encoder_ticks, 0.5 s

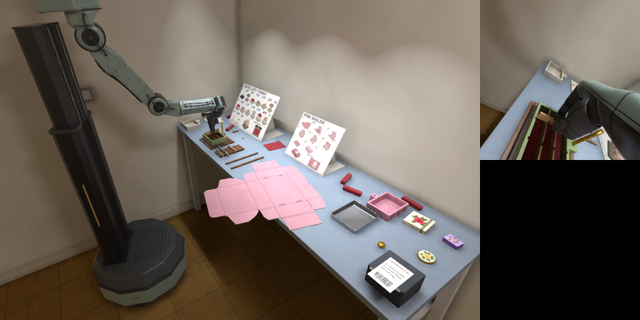R joints -14 27 60 43 -86 -90, 568 276 81, -2 10 -100, -21 97 10, 0, tips 20 48 148, 22 65 150, 8 53 78, -13 50 70. Torso joints 784. Base. Camera 507 -1412 824, 12 86 -50, 99 -16 -5
1884,2353,2731,2534,1067,1021,0,20,48,148,22,65,150,8,53,78,-13,50,70,784,0,0,2048

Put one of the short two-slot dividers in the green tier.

1886,2360,2705,2541,1075,1003,0,20,54,147,23,59,148,8,53,79,-13,50,69,784,0,0,2048
